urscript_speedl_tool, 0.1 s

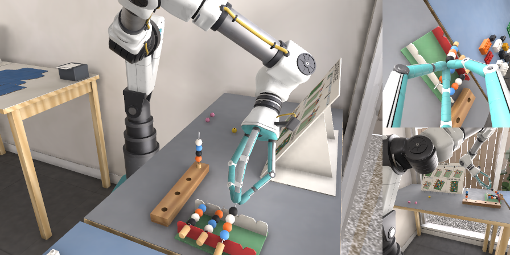R 99 399 505, -35 70 -62, -93 -36 11, 0, tips 0 -4 200, 7 4 199, -5 3 200. Base. Camera 1283, 0 43 91, 100 0 0

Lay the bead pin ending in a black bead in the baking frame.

speedl(in_tool([-0.065, -0.038, 0.023, -0.10, 0.15, 0.01]), a=5)
rq_move(254)
set_thumb([0.000, 0.000, 0.000])
set_index([0.000, 0.000, 0.000])
set_middle([0.000, 0.000, 0.000])
set_base([0.000, 0.000, 0.00])
